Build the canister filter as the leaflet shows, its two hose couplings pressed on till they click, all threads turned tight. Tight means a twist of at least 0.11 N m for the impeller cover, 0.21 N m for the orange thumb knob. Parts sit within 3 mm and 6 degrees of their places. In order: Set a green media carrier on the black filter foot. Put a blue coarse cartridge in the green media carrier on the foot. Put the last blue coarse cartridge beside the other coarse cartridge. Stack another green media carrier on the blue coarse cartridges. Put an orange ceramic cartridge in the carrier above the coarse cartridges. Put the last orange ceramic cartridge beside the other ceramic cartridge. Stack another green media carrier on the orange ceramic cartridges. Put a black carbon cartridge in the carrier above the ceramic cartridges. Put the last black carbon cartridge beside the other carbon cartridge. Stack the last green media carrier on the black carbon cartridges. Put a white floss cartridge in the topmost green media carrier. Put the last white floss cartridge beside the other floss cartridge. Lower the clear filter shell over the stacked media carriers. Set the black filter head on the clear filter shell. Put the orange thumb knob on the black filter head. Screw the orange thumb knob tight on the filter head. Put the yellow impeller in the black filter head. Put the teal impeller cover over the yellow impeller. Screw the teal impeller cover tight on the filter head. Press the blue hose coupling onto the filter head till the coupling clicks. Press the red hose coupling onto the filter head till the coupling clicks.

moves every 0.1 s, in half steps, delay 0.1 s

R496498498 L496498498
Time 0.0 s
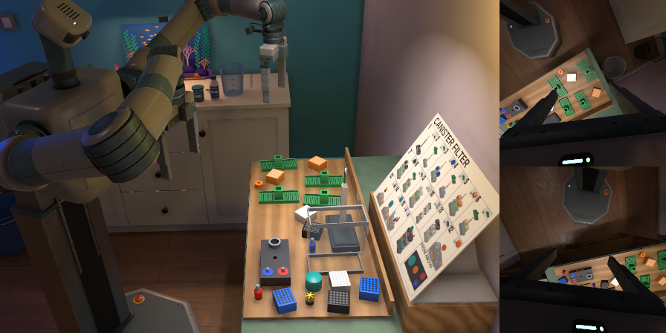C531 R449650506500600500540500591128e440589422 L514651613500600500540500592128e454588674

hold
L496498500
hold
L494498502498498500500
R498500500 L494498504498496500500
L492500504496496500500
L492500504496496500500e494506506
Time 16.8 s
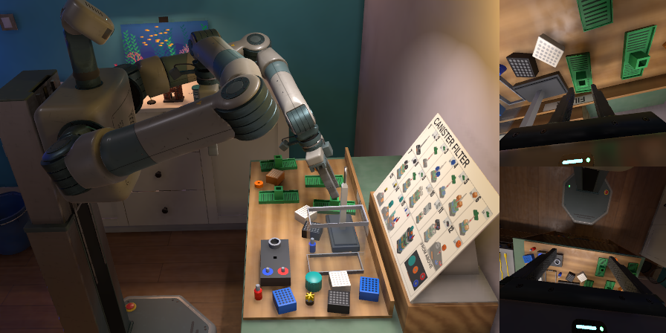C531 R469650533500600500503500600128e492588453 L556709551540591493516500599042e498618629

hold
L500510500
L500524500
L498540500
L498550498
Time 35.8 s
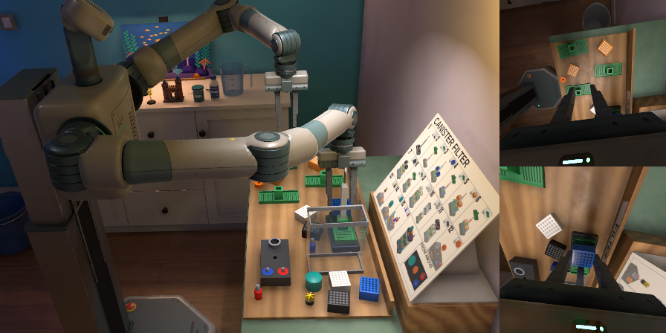C531 R556707527499597475600500498052e501632479 L522668589500600500600500498038e475594660

R498522496
R498518498
R498514498
R498510498
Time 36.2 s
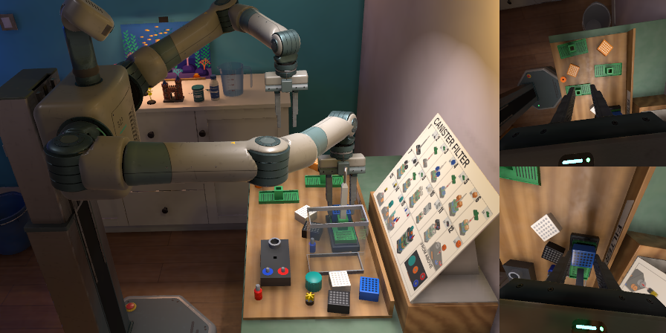C531 R556712527499597475600500498052e501635480 L522668589500600500600500498038e475594660

hold
hold
R496498498
hold
hold
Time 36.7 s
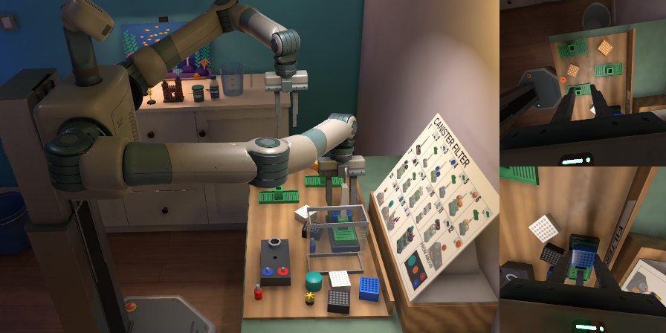C531 R556713527500597475600500498052e501635480 L522668589500600500600500498038e475594660

R498498498500500500511
hold
hold
hold
R496490498
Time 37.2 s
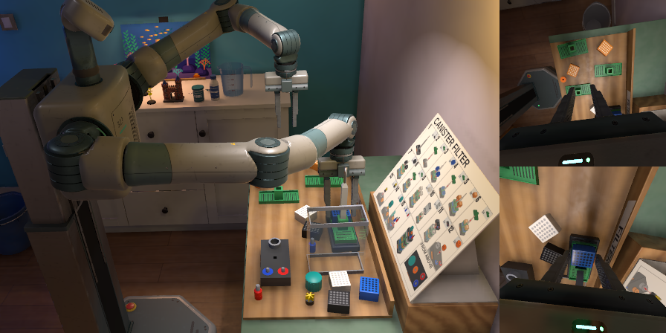C531 R556714527500597475600500498063e501635480 L522668589500600500600500498038e475594660

R496474498
R498448498
R498420498
R498394498
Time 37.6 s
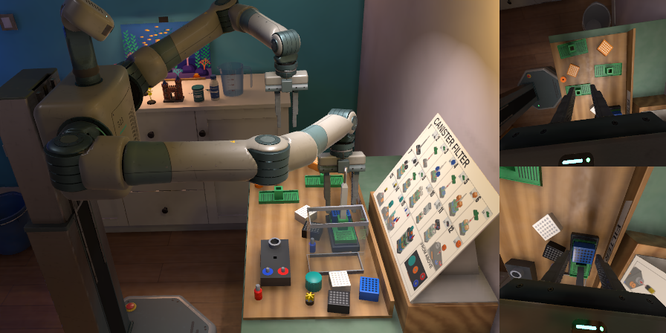C531 R556708527500597475600500498063e501633479 L522668589500600500600500498038e475594660

R496376498
R496362498
R496358498
R498358496e491414512
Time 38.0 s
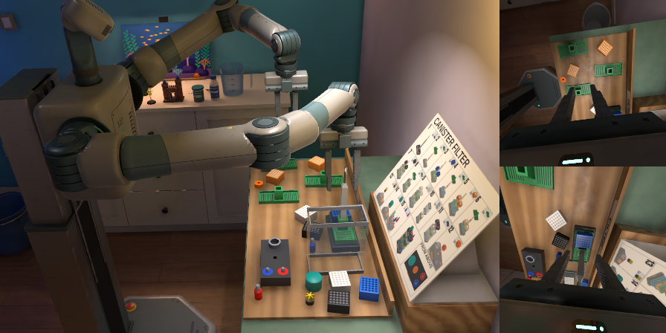C531 R556687527500597475600500498063e501622478 L522668589500600500600500498038e475594660

R502358492502496500500e489408513
R509368480502490500500e486416507
R518384463504482500500
R527414447504472500500
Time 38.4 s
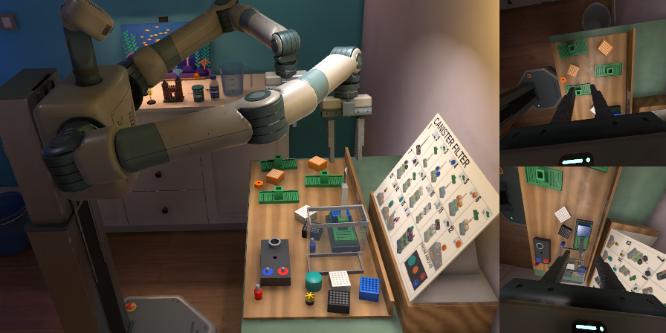C531 R558663525501597476600500502063e500606478 L522668589500600500600500498038e475594660

R539448432506462502500
R544482422508456502500
R546510416508454502500
R546528414508454502500
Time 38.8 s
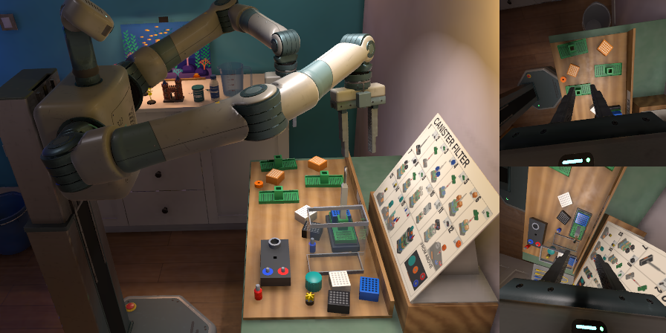C531 R565655514505598481597500524063e498600471 L522668589500600500600500498038e475594660

R546540416508452504500
R544546416508452504500
R540548416508452504500
R532548416506452504500
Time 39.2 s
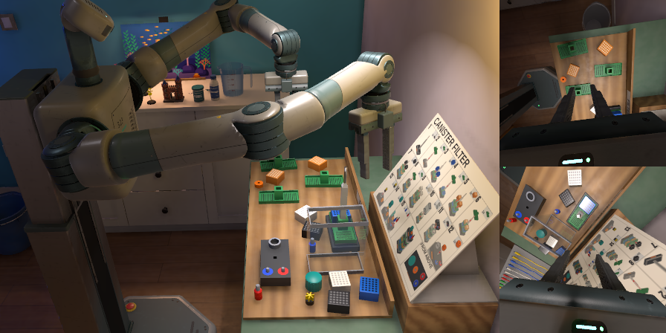C531 R573662499507599488586500551063e499605460 L522668589500600500600500498038e475594660

R524548417506452504500
R514546417506454504500
R504546416506454506500
R490544416506452506500
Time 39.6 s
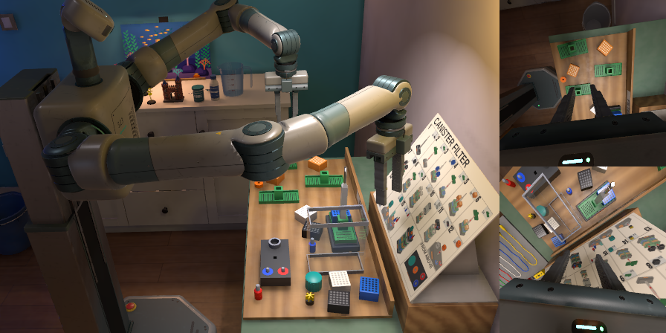C531 R578671485507600494568500573063e498611450 L522668589500600500600500498038e475594660

R476544417504452508500
R460550418504452508500
R448560421504454508500
R446582427502458506500
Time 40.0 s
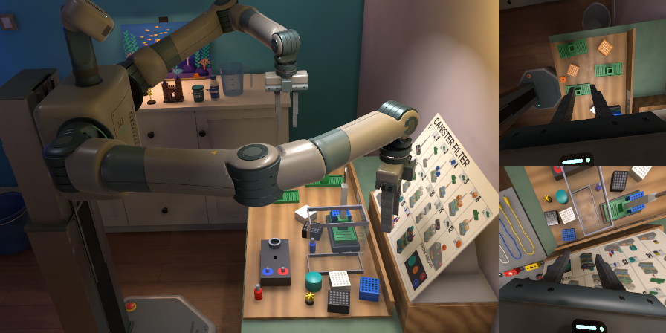C531 R573679471503600498544500590063e495616437 L522668589500600500600500498038e475594660

R453602440502466506500
R464616458500476504500
R477614475500486504500
R485596487500492502500
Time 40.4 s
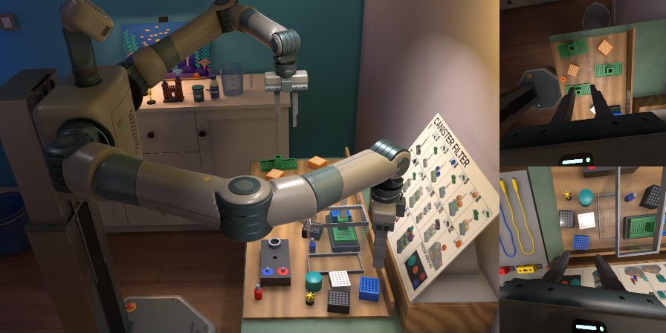C531 R567695461501600500527500596063e489625424 L522668589500600500600500498038e475594660

R492570494
R496544496
hold
hold
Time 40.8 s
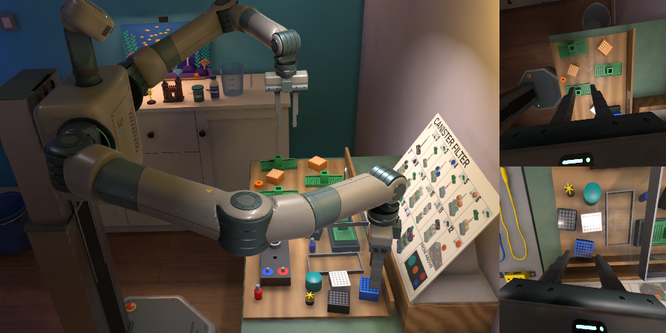C531 R565710459500600500523500597063e488633422 L522668589500600500600500498038e475594660

hold
hold
hold
R498498502
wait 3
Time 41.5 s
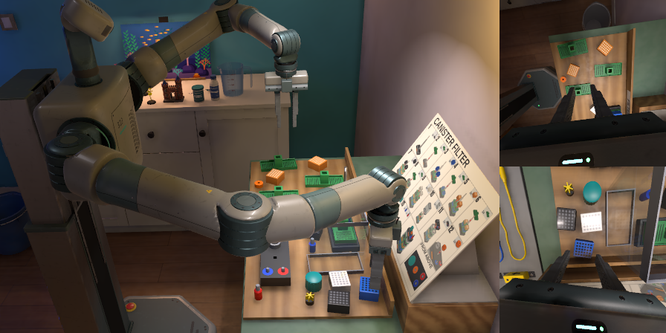C531 R565710460500600500523500597063e489633423 L522668589500600500600500498038e475594660

R498510500
R498524502
R498542502
R498550502
R498548500
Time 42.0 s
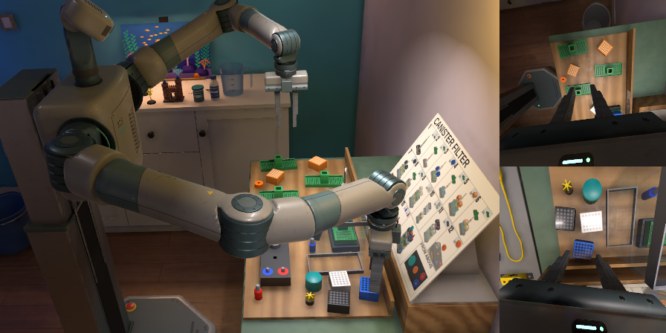C531 R565714460500600500523500597063e489635423 L522668589500600500600500498038e475594660

R498538498
R498524498
hold
R498500500
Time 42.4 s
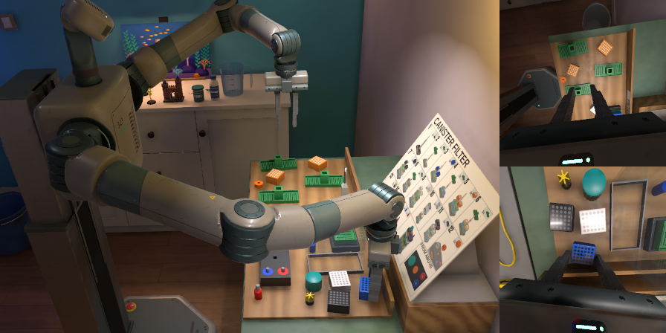C531 R565721460500600500523500597063e489639425 L522668589500600500600500498038e475594660

R498498500500502500488
hold
hold
R496498500500500500497
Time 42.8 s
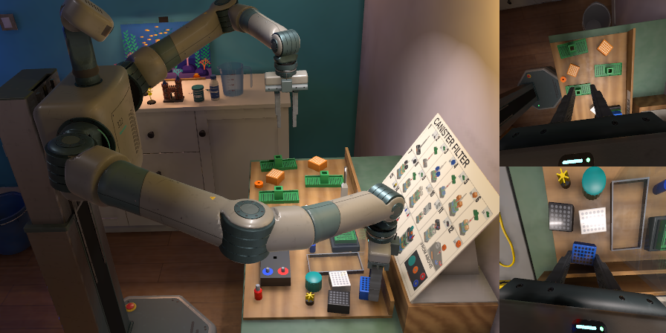C531 R566722460500600500524500597053e489640425 L522668589500600500600500498038e475594660

hold
R496498500500500500496
R498498500500500500508
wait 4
R498482500
R498464500
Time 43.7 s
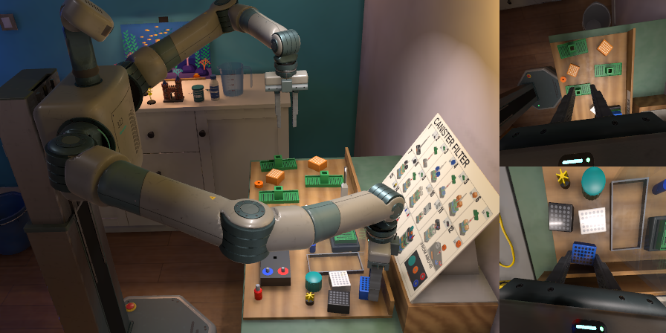C531 R565722460500600500524500597052e489640425 L522668589500600500600500498038e475594660

R498436498
R496414498
R496392498
R494376502502502500500
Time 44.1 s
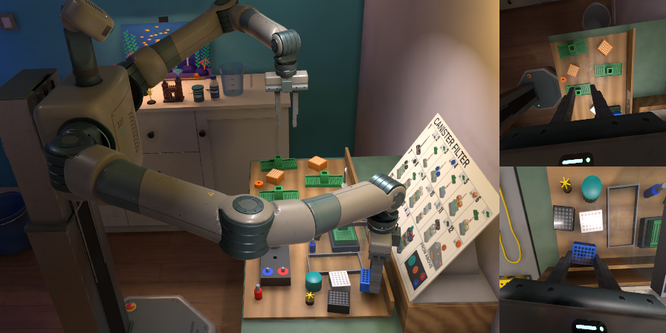C531 R565713460500600500524500597052e489635423 L522668589500600500600500498038e475594660

R488368505502506500500
R480366509500510500500
R469370514500518500500e494428492
R457380520500528502500e489432491
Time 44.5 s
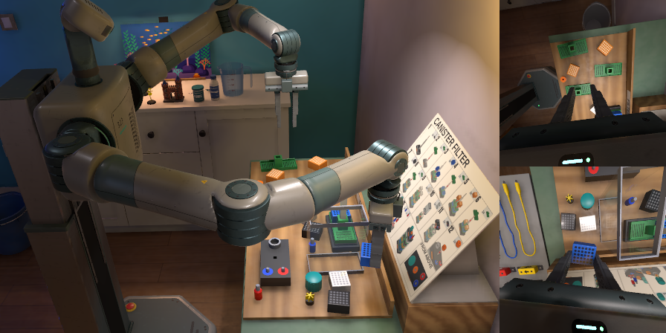C531 R564691461500600500527500596052e488624421 L522668589500600500600500498038e475594660

R445402525500536502500e485446485
R437426529500542502500e485464483
R438446533500544502500e489478487
R446458535500546502500
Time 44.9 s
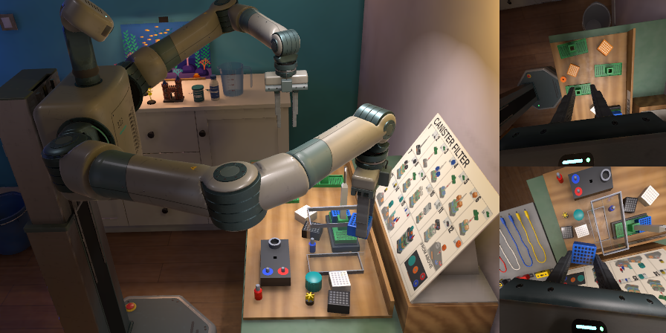C531 R556673465501600500545500589052e485613417 L522668589500600500600500498038e475594660

R456462542500546502500
R466462546500546500500
R479462551500546500500
R489462553500546500500
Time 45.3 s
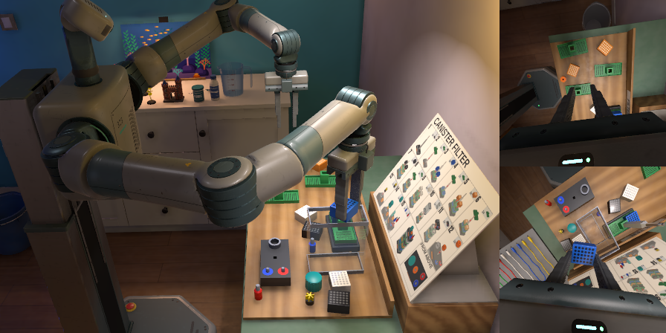C531 R548666472500600500568500573052e484610416 L522668589500600500600500498038e475594660

R497462556500546500500
R505460558500546500500
R511460562502546500500
R517460563502546500500
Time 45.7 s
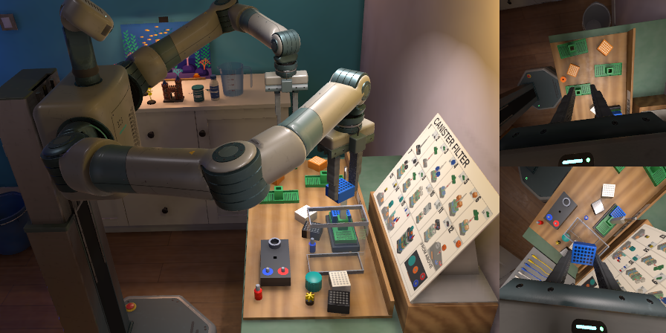C531 R547660481500600500586500551052e487606423 L522668589500600500600500498038e475594660

R521466565500546500500
R521476565500546498500
R521496563500544498500
R521518559500542498500
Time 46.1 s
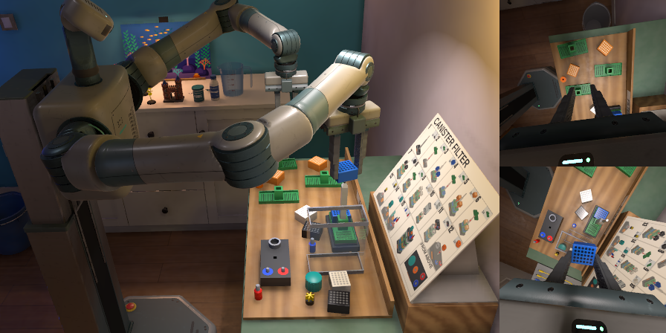C531 R551654493499600500597501525052e491602434 L522668589500600500600500498038e475594660

R519550549500536500500
R516580539500530500500
R509606526500520500500
R505620516502512498500e514562509
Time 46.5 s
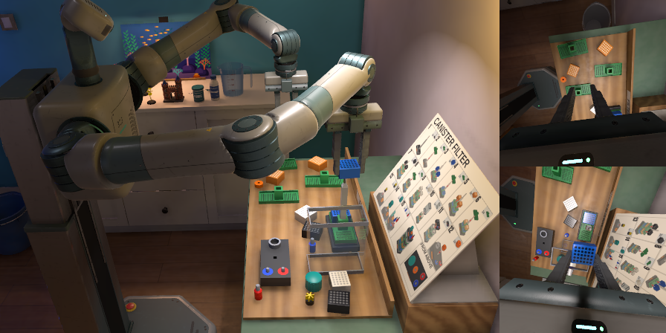C531 R555661502499600499600501502052e495605442 L522668589500600500600500498038e475594660

R500628506
R498628500
R496618498
R496602498
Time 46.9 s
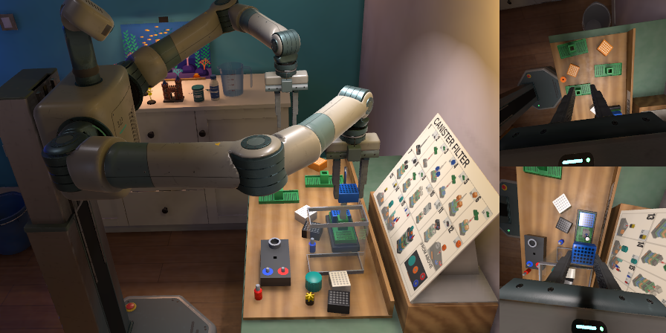C531 R556683504500600500600500497052e497616443 L522668589500600500600500498038e475594660

R498578498
R498556498
R498536498
R496522500
